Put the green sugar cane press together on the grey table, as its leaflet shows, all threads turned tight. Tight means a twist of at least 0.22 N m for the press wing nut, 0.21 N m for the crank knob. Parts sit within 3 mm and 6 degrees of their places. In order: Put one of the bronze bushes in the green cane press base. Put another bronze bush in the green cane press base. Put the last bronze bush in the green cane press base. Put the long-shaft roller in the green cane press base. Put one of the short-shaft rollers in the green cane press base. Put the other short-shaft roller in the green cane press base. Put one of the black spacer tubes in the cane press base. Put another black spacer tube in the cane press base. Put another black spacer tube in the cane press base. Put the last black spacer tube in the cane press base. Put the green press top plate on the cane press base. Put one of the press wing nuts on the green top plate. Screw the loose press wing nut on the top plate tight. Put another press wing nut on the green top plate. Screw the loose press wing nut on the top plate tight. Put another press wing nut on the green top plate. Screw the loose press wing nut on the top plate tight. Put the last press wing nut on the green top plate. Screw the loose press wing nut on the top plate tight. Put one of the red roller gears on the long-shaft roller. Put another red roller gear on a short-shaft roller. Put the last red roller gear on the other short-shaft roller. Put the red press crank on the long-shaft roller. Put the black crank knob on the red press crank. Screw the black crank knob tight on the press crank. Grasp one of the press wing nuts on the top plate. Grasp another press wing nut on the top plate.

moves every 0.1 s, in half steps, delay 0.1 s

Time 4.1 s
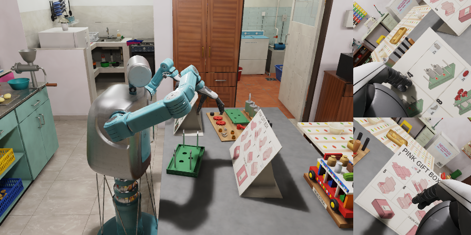C524 R541640583500600500599500485096t515488623i521606624m504606625e499605517 L510655687500600500401500515096t515512623i521394624m504394625e451661722

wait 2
R497502505504500501500
R495504512509502504500e499500498
R492508517516504506500e499500496
R486510525523506508500e498500492
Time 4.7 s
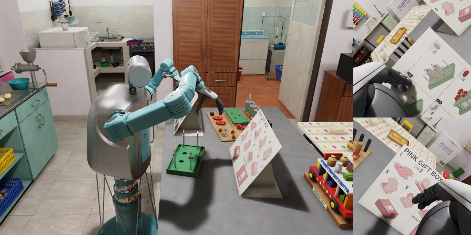C524 R540641585498600505599503484096t515488623i521606624m504606625e499605517 L510655687500600500401500515096t515512623i521394624m504394625e451661722

R482512532530508512500e497498490
R478512539536510517500e500502492
R473510545541514522500e499504488
R468508548547518527500e498504484
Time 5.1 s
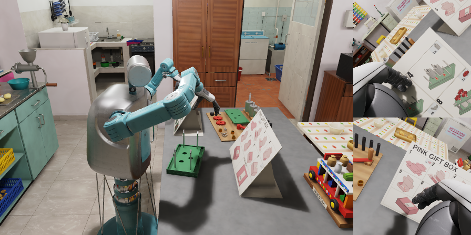C524 R536644594489595528596517480096t515488623i521606624m504606625e499605515 L510655687500600500401500515096t515512623i521394624m504394625e451661722

R462500552553522533500e495500483
R457494555557526540500e497504482
R455486556559532548500e496506478
R457476553561538556500e494502479
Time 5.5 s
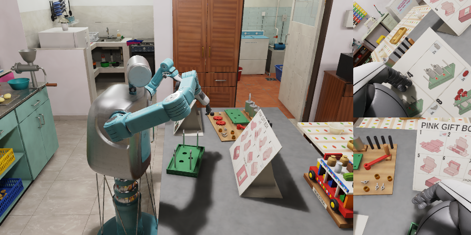C524 R527642607475571566583551477096t515488623i521606624m504606625e498605512 L510655687500600500401500515096t515512623i521394624m504394625e451661722

R460464550563544563500e494502479
R467454544564548574500e495508474
R475446538565550584500e494510472
R489440528563552593500e494506477
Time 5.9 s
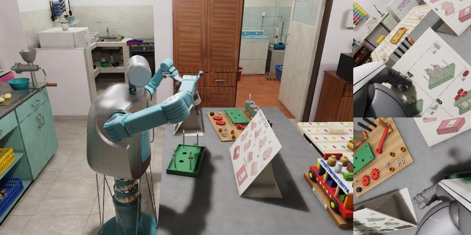C524 R519632619480519596539592490096t515488623i521606624m504606625e497606507 L510655687500600500401500515096t515512623i521394624m504394625e451661722

R502436516561554601500e492508471
R516438504561556610500e492510471
R533442493563556615500e491506475
R548452478564554619500
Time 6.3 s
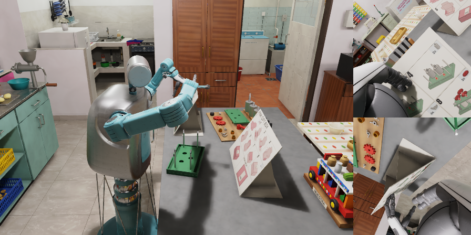C524 R522617621527475593467588534096t515488623i521606624m504606625e495607501 L510655687500600500401500515096t515512623i521394624m504394625e451661722

R559464465565554623500
R568480452566554625500
R573496440569552624500e489508476
R573514428573554621500
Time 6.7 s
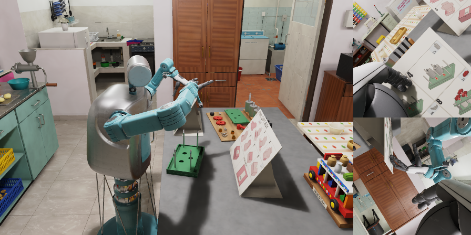C524 R537611612580489559442510581096t515488623i521606624m504606625e493609496 L510655687500600500401500515096t515512623i521394624m504394625e451661722

R571530418576556618500e488512472
R566546409576558612500e487508477
R556560402576562603500e485506475
R544570395576568595500e485506475
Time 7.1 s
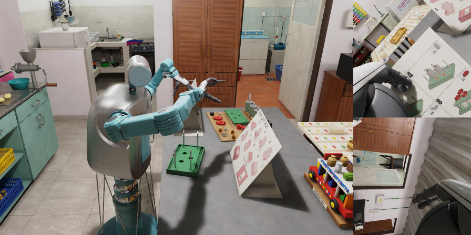C524 R553621592586542530506435576096t515488623i521606624m504606625e490611490 L510655687500600500401500515096t515512623i521394624m504394625e451661722

R531580388574574587500e485506477
R518578385565578578500e486504481
R505568389549576563500e488500487
R494548404528566550500
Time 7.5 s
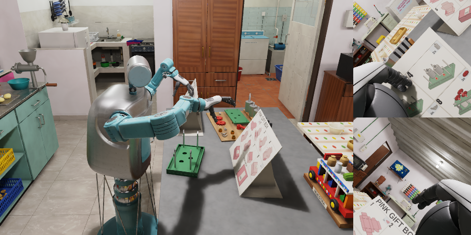C524 R557639567561577520576436514096t515488623i521606624m504606625e487613485 L510655687500600500401500515096t515512623i521394624m504394625e451661722

R486526427510548543500
R481508447496530538500
R477496463491518536500e496482507
R472492474491512534500e498484509
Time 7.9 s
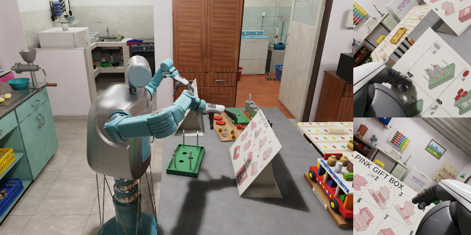C524 R553645552539592508591463483096t515488623i521606624m504606625e485610483 L510655687500600500401500515096t515512623i521394624m504394625e451661722

R469490484492506531500e497486505
R466488489493500527500e497490503
R466490491495498526500e497490505
R469492494496498524500
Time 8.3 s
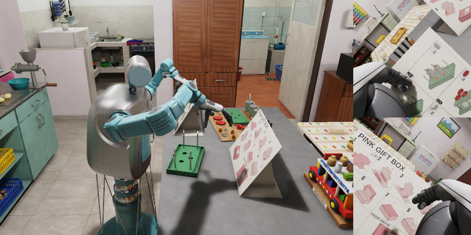C524 R545643548518598502597483482096t515488623i521606624m504606625e484608484 L510655687500600500401500515096t515512623i521394624m504394625e451661722

R472490497497496519500
R477490498498496515500
R481492499497498513500
R487496499499498511500
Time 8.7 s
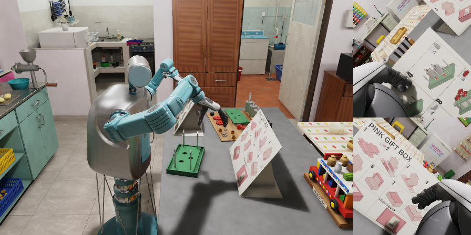C524 R539641547504600500599496484096t515488623i521606624m504606625e483606484 L510655687500600500401500515096t515512623i521394624m504394625e451661722

R494498500
hold
R498500501
hold
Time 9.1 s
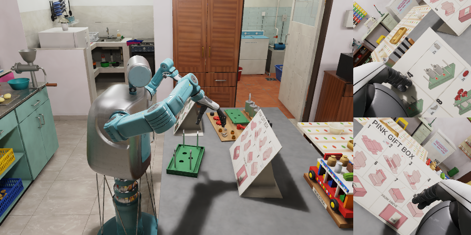C524 R538640547500600500599500485096t515488623i521606624m504606625e483605485 L510655687500600500401500515096t515512623i521394624m504394625e451661722

hold
R500500484 L500482500e502480506
R497502466 L500460500e509458510
R493504446 L499436498e525446514
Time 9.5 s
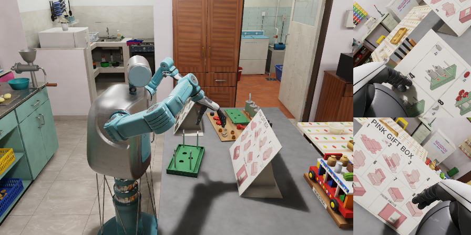C524 R537640545500600500599500485096t515488623i521606624m504606625e482605484 L510653687500600500401500515096t515512623i521394624m504394625e451660722

R493506429 L502420499500498500500e539436512
R493506413 L518406503500492500500e550416507
R489504401 L536402511500482500500
R488506397 L567428517500466500500
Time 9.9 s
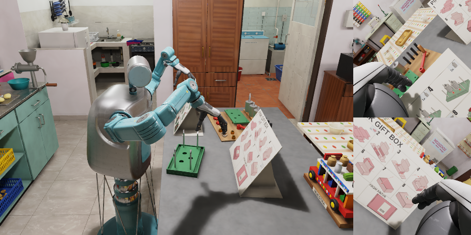C524 R536642529500600500599500485096t515488623i521606624m504606625e474610474 L513635688500600500401500511096t515512623i521394624m504394625e458645725

R490506397 L598460525500452500500
R491506401 L614484531502446499500
R490506405e441528468 L619496532502444499500
R492504417e452520478 L617502532502442499500
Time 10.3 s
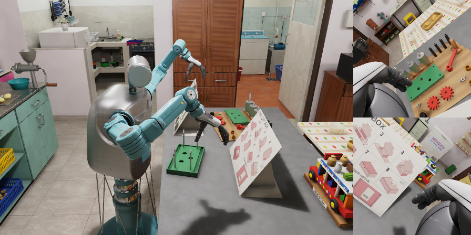C524 R534643507500600500599500485096t515488623i521606624m504606625e461619463 L533626693499600499403499476096t515512623i521394624m504394625e469629722

R494502433e467516486 L614510531501444498500
R496504455e476514490 L603534528501450498500
R497504474e486506495 L585556524501458498500
R499500488 L552568517501474498500
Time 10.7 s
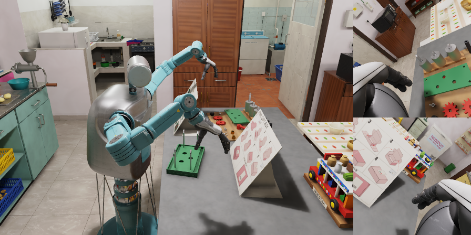C524 R532644494500600500599500485096t515488623i521606624m504606625e452623459 L556630699499600499419499441096t515512623i521394624m504394625e480619716

L519568507501490498500
L503556503
L500536500
L500518500
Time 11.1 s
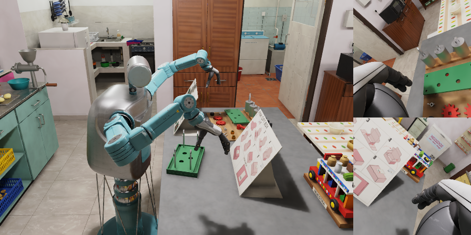C524 R532644493500600500599500485096t515488623i521606624m504606625e451623459 L561643700500600500424500435096t515512623i521394624m504394625e482622716

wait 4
Li501500500
Li502500500m501500500
Lm502500500
Li502500500
hold
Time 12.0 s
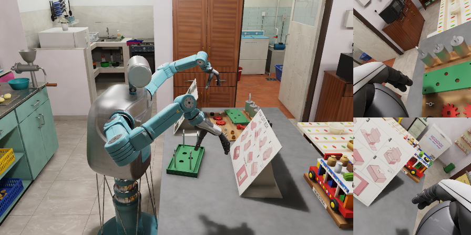C524 R532644493500600500599500485096t515488623i521606624m504606625e451623459 L561644700500600500424500435096t515512623i523394624m505394625e482623717

hold
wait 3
Le498490499
hold
Le494486500
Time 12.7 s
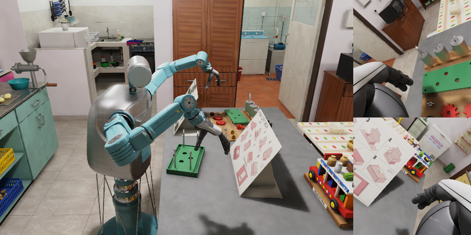C524 R532644493500600500599500485096t515488623i521606624m504606625e451623459 L561644700500600500424500435096t515512623i524395624m506394625e481622717

hold
hold
hold
hold
hold
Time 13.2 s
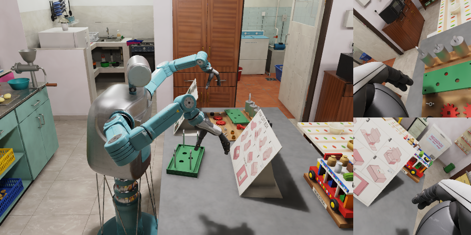C524 R532644493500600500599500485096t515488623i521606624m504606625e451623459 L561644700500600500424500435096t515512623i524395624m506394625e481620717

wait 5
B500498500
B500490498
B500478496
B500466495
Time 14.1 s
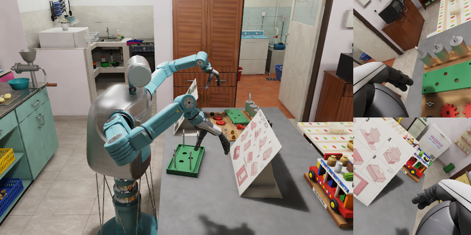C524 R532643492500600500599500485096t515488623i521606624m504606625e451622457 L561644699500600499424500435096t515512623i524395624m506394625e481620715

B500456494
B500448492
B500442491
B500438490
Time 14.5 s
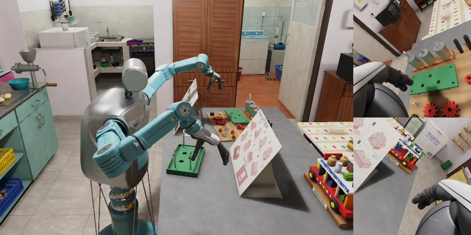C524 R527644471500600500599500483096t515488623i521606624m504606625e445622438 L560644678500600500423500437096t515512623i524395624m506394625e480620695

B500437490
B500439490
B500443491
B500449492
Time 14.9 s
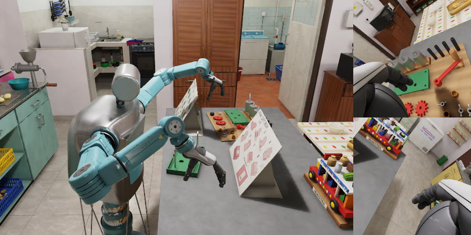C524 R519644439500600500598500480096t515488623i521606624m504606625e436623410 L558644645500600500421500439096t515512623i524395624m506394625e479620666

B500457494
B500466495
B500477496
B500490498
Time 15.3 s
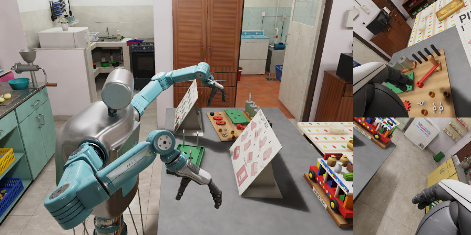C524 R512644418500600500597500478096t515488623i521606624m504606625e429623390 L556644622500600500419500441096t515512623i524395624m506394625e477620645

hold
hold
hold
hold
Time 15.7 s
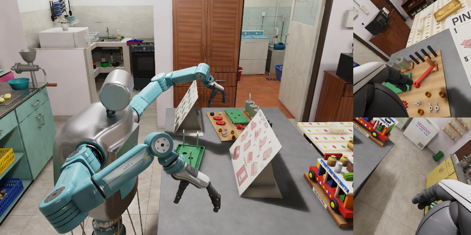C524 R511644416500600500597500477096t515488623i521606624m504606625e428623388 L556644620500600500419500441096t515512623i524395624m506394625e477620642

hold
hold
hold
hold
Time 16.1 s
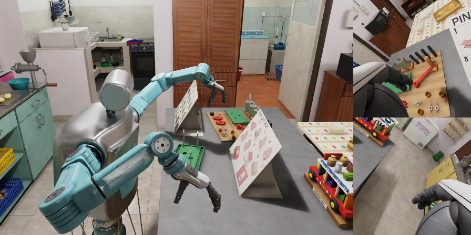C524 R511644415500600500597500477096t515488623i521606624m504606625e428623388 L556644620500600500419500441096t515512623i524395624m506394625e477620642

L499498502
L498498509500498500500
L498498515
L495498520500496500500
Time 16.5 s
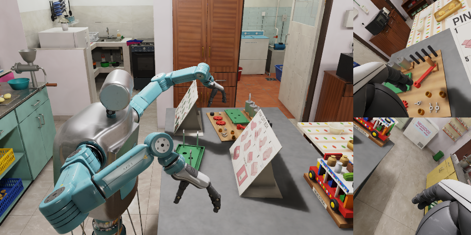C524 R511644415500600500597500477096t515488623i521606624m504606625e428623388 L556644621500600500420500441096t515512623i524395624m506394625e477621643

L494496524499494498500e487496506
L493494529499494498500e483494507
L491494534499494498500e484502509
L489498536500494500500e484504509
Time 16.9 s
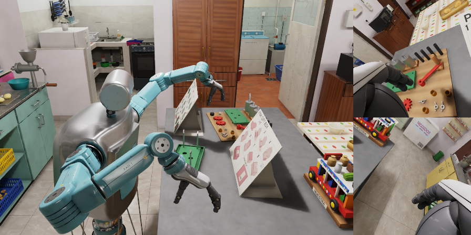C524 R511644415500600500597500477096t515488623i521606624m504606625e428623388 L555643626501600499422501438096t515512623i524395624m506394625e474620644

L488498539500492500500e482504509
L486500541499492498500e480512512
L487502543498492499500e478514512
L487506543496492499500e482510509
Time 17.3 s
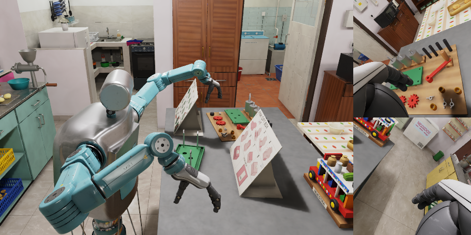C524 R511644415500600500597500477096t515488623i521606624m504606625e428622388 L552642634502600499425501434096t515512623i524395624m506394625e470622646

L486508541496492501500e482514509
L486512541496492501500e484522511
L488516539496494501500e486520508
L489520534494494500500e488522508
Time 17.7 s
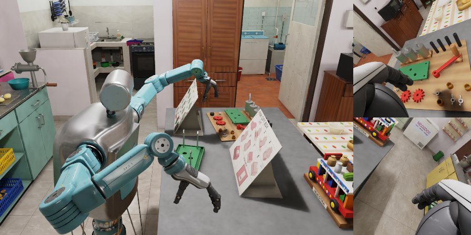C524 R511644415500600500597500477096t515488623i521606624m504606625e428622388 L549644643502600496429498429096t515512623i524395624m506394625e467626648

L493522527492496500500e491526507
L496522522492498502500e499526504
L498526517494500502500
L505528509494502502500
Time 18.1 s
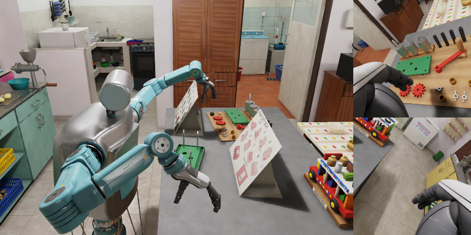C524 R511644415500600500597500477096t515488623i521606624m504606625e428622388 L547649649502599490431494427096t515512623i524395624m506394625e465631650

L509526504494504502500
L513522496494504502500
L516520489494506502500
L520516484496508501500e541560484
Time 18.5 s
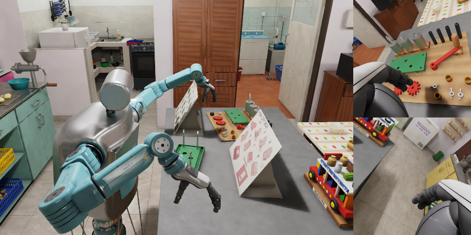C524 R511644415500600500597500477096t515488623i521606624m504606625e428622388 L549654650500599486430490429096t515512623i524395624m506394625e465634650

Re501500502 L524510481498510499500e542554486
L539504462498514499500e551538482
L545498452500516500500e550516480
L546492450502516499500e550506478
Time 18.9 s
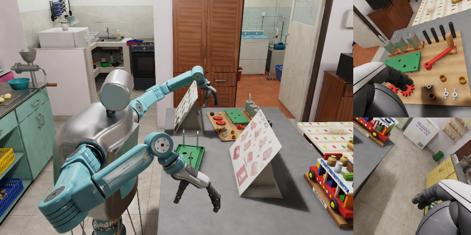C524 R511644415500600500597500477096t515488623i521606624m504606625e428622388 L552658648499598482427487433096t515512623i524395624m506394625e469640648

L538494458504512499500e539494483
L528496467504508501500e529492486
L525494470e525488487
L526490472504504499500e523484487
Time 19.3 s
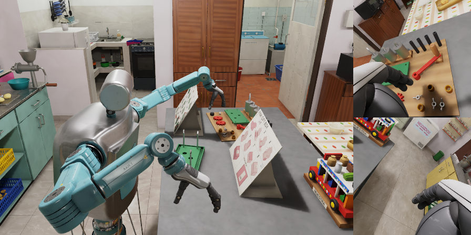C524 R511644415500600500597500477096t515488623i521606624m504606625e428622388 L560657639497599485421489439096t515512623i524395624m506394625e478640644

L522486475506504498500e520484488
L521486478506504498500e520482488
L518482483506502498500e518480489
L517480485508502498500e516478489
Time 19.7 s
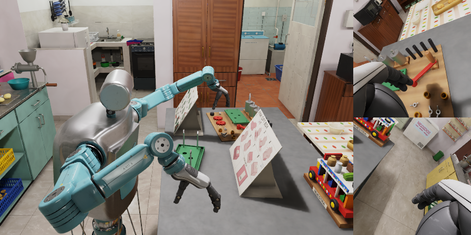C524 R511644415500600500597500477096t515488623i521606624m504606625e428622388 L565654634497599488420491441096t515512623i524395624m506394625e483636642

L513480488508500498500e512474492
L510478491508500498500e510480491
L509480493508500498500e511482493
Re498498501 L507482496506500498500e506480492
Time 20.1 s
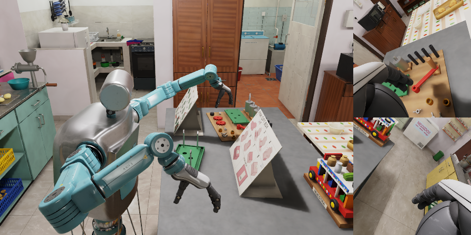C524 R511644415500600500597500477096t515488623i521606624m504606625e428622388 L568650631499600494419495441096t515512623i524395624m506394625e485631639

L505484496506500498500e504480493
L504486499506500498500
L504488499
L502492499502498499500
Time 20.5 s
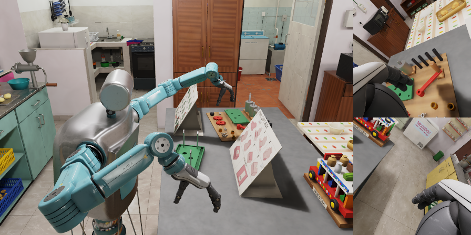C524 R511644415500600500597500477096t515488623i521606624m504606625e428622388 L570646631500600499419499441096t515512623i524395624m506394625e486628638

L502494499
hold
hold
L505514503500498500500
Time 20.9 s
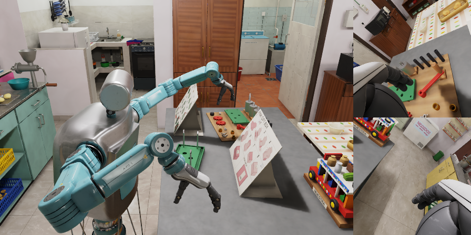C524 R511644415500600500597500477096t515488623i521606624m504606625e428622388 L570645631500600500420500440096t515512623i524395624m506394625e487627638

L512532507500496500500
L520552511500494500500
L524568512500490500500e502512501
L529584515502488499500
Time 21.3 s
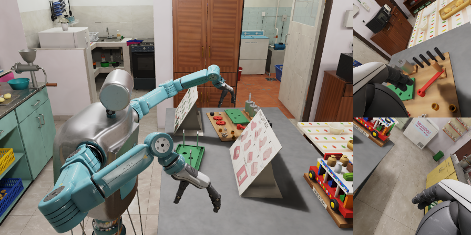C524 R511644415500600500597500477096t515488623i521606624m504606625e428622388 L572651632500600500421500438096t515512623i524395624m506394625e488629638

L533592516502486499500
L534598518500486500500
L534598518500486500500
L534596518499486498500
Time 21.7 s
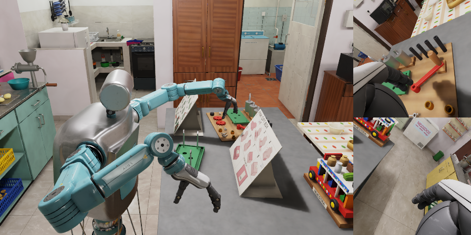C524 R511644415500600500597500477096t515488623i521606624m504606625e428622388 L579670635500600500428500431096t515512623i524395624m506394625e491633636

L533590516499486498500
L529578515502490499500e527520472
L522562511502492499500t500498501i500506501m500503500
L515542508499494498500t500492501i500511501m500508500
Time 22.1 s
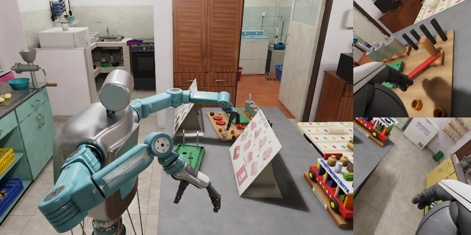C524 R511644415500600500597500477096t515488623i521606624m504606625e428622388 L586690639499600500435500424096t515512623i524395624m506394625e497639630

L509526504499496498500t500488501i500514501m500512500
L505512503t500487501i500512500m500512500
Li500511500m500512500
Lt500495499i500511500m500512500
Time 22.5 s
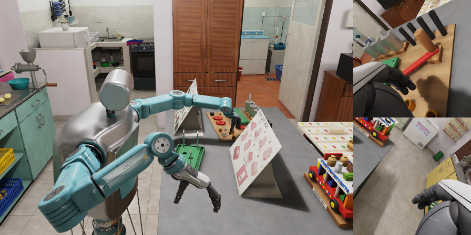C524 R511644415500600500597500477096t515488623i521606624m504606625e427622388 L588697640500600500438500422080t515502625i524409626m506405625e499642627

Lt500497498i500511500m500512500
Lt500493499i500511500m500512500
Lt500489500i500505500m500512500
Lt500489500i500506500m500505500
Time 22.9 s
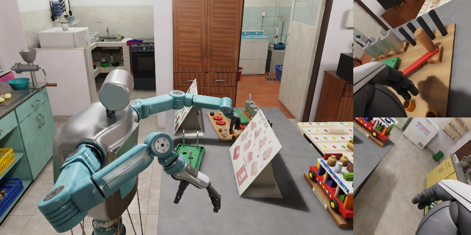C524 R511644415500600500597500477096t515488623i521606624m504606625e427622388 L588697640500600500437500422058t515494624i524422626m506420625e499642627

Lt500489500m500505500
Lt500499500i500502500m500502500
Lt500490499i499507499m500508499
L501500498501500502500t500497500i500501500m500501500
